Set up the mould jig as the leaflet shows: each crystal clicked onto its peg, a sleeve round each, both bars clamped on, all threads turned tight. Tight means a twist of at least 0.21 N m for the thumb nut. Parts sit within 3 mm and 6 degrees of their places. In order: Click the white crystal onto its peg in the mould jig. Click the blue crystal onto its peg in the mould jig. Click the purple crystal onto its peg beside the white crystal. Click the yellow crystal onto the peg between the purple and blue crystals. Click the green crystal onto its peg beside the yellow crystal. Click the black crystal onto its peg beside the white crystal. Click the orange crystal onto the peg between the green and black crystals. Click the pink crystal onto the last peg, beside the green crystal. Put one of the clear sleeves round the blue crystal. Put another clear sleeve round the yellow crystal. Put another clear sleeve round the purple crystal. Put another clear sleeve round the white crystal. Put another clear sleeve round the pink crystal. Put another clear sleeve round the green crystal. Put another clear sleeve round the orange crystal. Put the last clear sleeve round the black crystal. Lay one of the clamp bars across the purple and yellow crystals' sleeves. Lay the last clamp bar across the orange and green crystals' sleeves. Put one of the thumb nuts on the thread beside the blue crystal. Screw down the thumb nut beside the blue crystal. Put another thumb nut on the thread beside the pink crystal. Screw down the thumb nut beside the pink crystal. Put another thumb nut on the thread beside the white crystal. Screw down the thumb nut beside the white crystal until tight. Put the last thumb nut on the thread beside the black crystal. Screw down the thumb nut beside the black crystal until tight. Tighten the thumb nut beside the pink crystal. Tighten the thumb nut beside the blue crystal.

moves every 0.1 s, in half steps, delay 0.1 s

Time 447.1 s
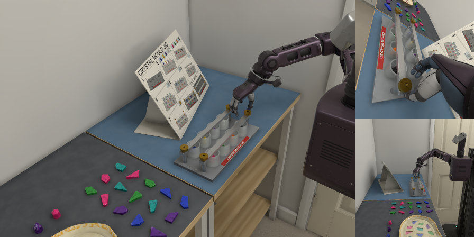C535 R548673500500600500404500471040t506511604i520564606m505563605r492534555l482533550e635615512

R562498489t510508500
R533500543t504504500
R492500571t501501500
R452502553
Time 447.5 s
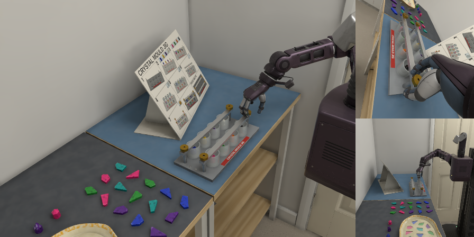C535 R557673500499600500404499471040t514515604i520565606m507571606r492534555l482533550e644617510

R439502510m499493498e436480515
R464500453m500499500
R506498424
R546498446
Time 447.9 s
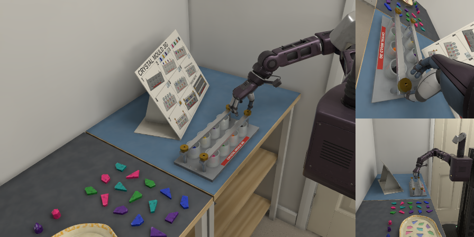C535 R549673500500600500404500471040t506511604i520564606m506563605r492534555l482533550e634614512

R560496490t509508501
R533500543t503504500
R494502572t500501500
R454502554
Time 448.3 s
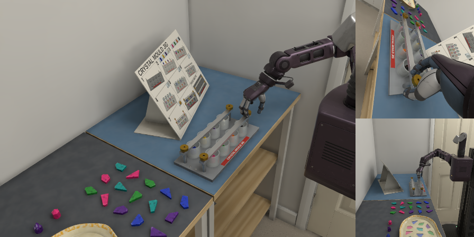C535 R557673500499600500404499471040t514516605i520565606m507571606r492534555l482533550e644616510

R439502510m498493499e436478515
R464500453m499498500
R504498423
R546498446m500501500
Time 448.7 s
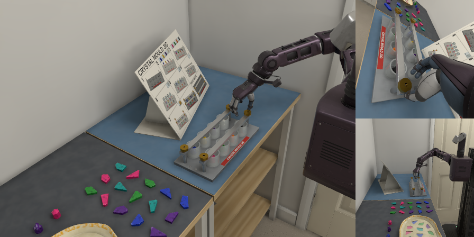C535 R548673500500600500404500471040t505511604i520564606m505563606r492534555l482533550e634613512

R561496490t510508501
R533500543t504504500
R494502572t501501500
R468502556m499493499
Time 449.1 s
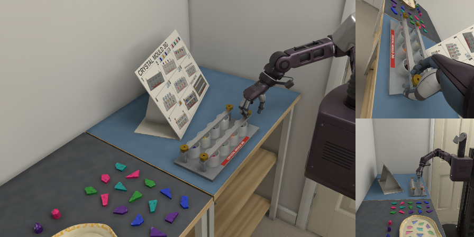C535 R557673500499600500404499471041t514515605i521565606m506572606r492534555l482533550e643616510

R467502520m499493499
R485502480i499495500m500498500e479486504
R503500460i500499500e501490498
R506498468m500501500
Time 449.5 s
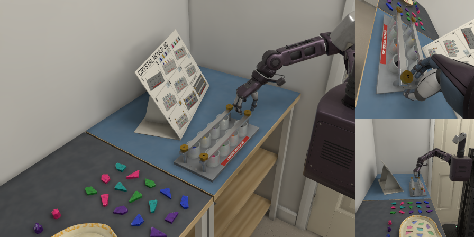C535 R552674503500600500404500472035t513515605i520563606m505563605r492534555l482533550e638615511

hold
R499500497
hold
R500500500
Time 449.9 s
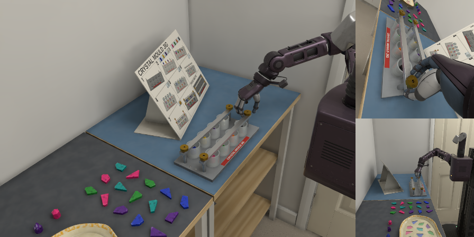C535 R553673500500600500404500472036t513515605i520563606m505564605r492534555l482533550e639614511

R494498517
R486498531
R473498521
R468498494
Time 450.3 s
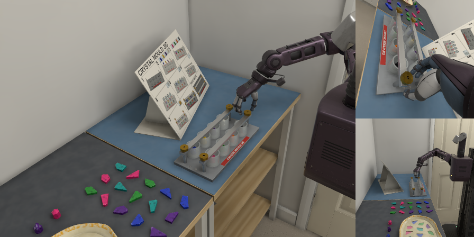C535 R551673504500600500404500472036t513515605i520563606m505564605r492534555l482533550e638614511

R486500454
R515500428500500500500
R550500448
R562496489t510508501
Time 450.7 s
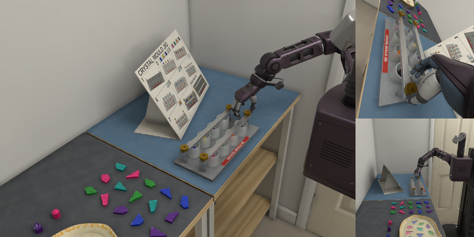C535 R551674496500600500404500471042t507509604i520563606m505564605r492534555l482533550e635613512

R535498544t503504500
R492500571
R452502553m499494499
R439504510t499500500m499493499
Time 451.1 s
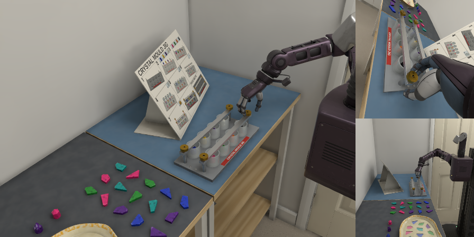C535 R554673504500600500404500471040t513516605i522569606m505567606r492534555l482533550e642616510

R464500453m500498500
R506498424
R546498446t503501500
R562496489t511507501
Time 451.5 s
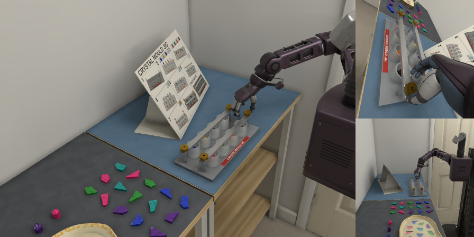C535 R551674496500600500404500471042t506509604i520564606m505563605r492534555l482533550e635614512

R534498542t504504500
R494500572t501501500
R467502558
R466504522m498491498e465486509
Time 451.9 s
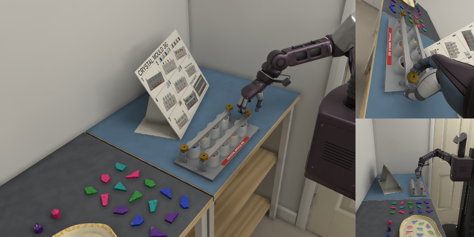C535 R555673504500600500404500471040t513515605i522569606m506567606r492534555l482533550e642616510

R484502482i498495499m500498499
R502498461502494501500i499499500
R509500469501466498500
R504500486501434498500i500501500m500501500e474506508
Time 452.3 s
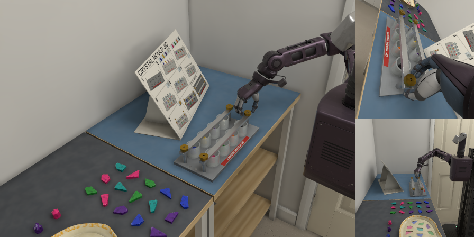C535 R553674501500600500405500467035t513515605i520563605m505563605r492534555l482533550e638615511

R499500497498412499500e453504512
R496500498497406501500
R496500498499402502500
R499498497500404500500
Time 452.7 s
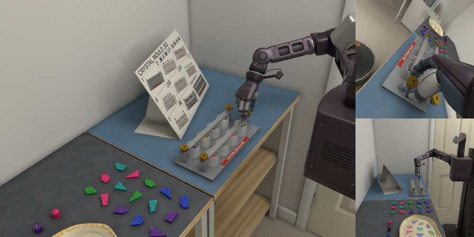C535 R553674500500600499442500418036t513515605i520564605m505563605r492534555l482533550e630616513

R499498497500434500500
R499500497500472500500
R501500498
hold
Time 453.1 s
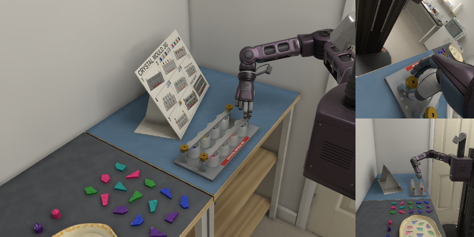C535 R553674500500600499477499403036t513515605i520564605m505564605r492534555l482533550e619618514

hold
hold
Rt499506499i500495500m500496500
hold
Rt500505500m500496500
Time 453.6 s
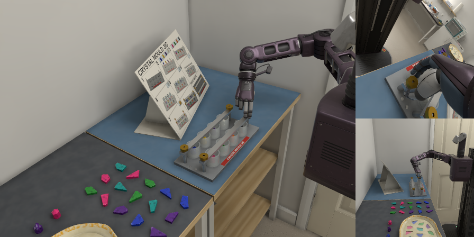C535 R553674500500600499477499403032t513517604i520562605m505562605r492534555l482533550e619618514

Rt500503500i500495500m500496500
Rt500503500i500495500m500496500
Rt500504500m500496500
Rt500499500i500495500m500496500
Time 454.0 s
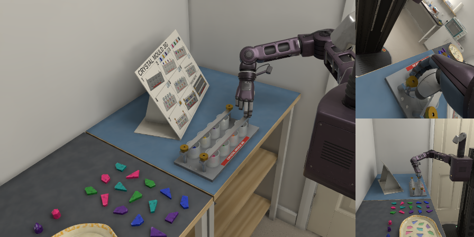C535 R553674500500600499477499403023t512521605i520556605m505557605r492534555l482533550e619618514

Rt501507498i500496499m500497499
Rt502518494i499492497m500493497r500500498l501500498
Rt503528489i498488495m499489494
Rm499488495r500500497
Rt502526490i498487496l501500498
Rr500500498
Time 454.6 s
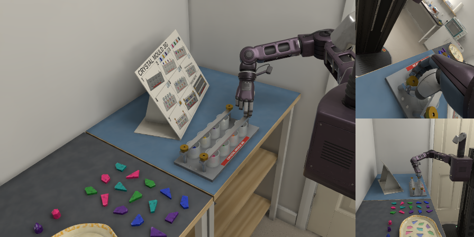C535 R553674500500600499477499403019t513524604i520554605m505556604r492534553l483533548e619618514

Rm500488495r500500498l500500498
Rr500500498l500500498
R499498497500506500500e507492499
R499498497500520500500r500500498l500500498
R499498497502532501500
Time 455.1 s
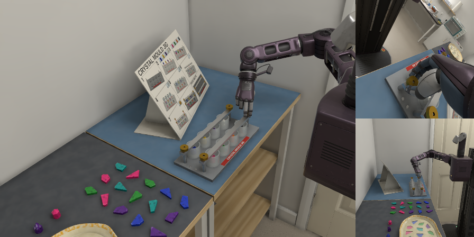C535 R553674500500600499474499403019t513524604i520554605m505556605r492534550l483533545e619617514

R498498499502538501500
R496498498500538500500r500501498l500501499
R496498498500538500500
R496498500500540500500
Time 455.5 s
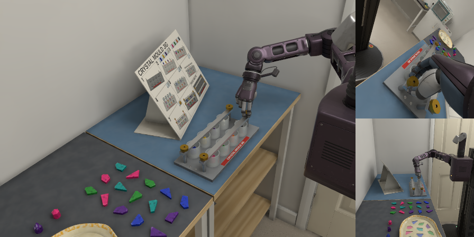C535 R553674500500600499450500414019t510524604i520553605m505556605r492534548l482533544e625617514

R496498500500540500500e528492495
R496498500500540500500t507525490m499486494r499501499l500501499
R496498500502540501500
R497498503502540501500
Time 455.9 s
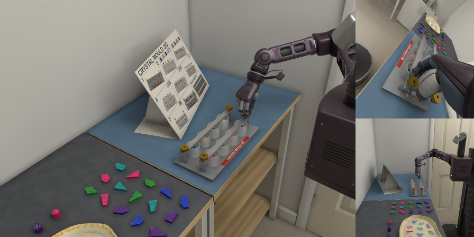C535 R553674500501600499428500431018t509524604i520553605m506556605r492535547l482534543e631616513

R497498503500540500500t509526490r500501500l500501500
R497498503500536500500
R497498503502528501500
R497500503502520501500e511490496
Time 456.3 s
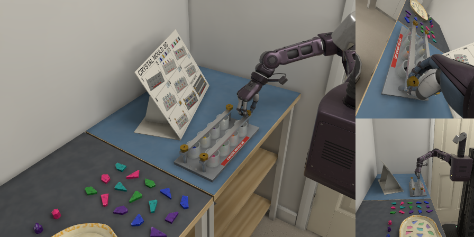C535 R553674500500600499413500451018t510524604i520553605m506557605r492536547l482535543e636616512

R496500505500516500500
R496498505500514500500t509526490
R498498505502514501500
R498500505502514501500
